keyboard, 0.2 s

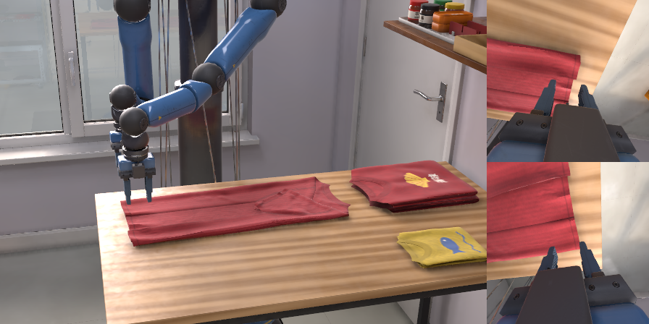R -336 814 1846, 6 98 -18, -96 0 -28, 45. L -282 813 1662, 0 100 0, -96 0 -28, 46. Base. Camera 944, 0 39 92, 100 -1 0

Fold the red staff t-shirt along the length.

R> f24 L> f25 w1
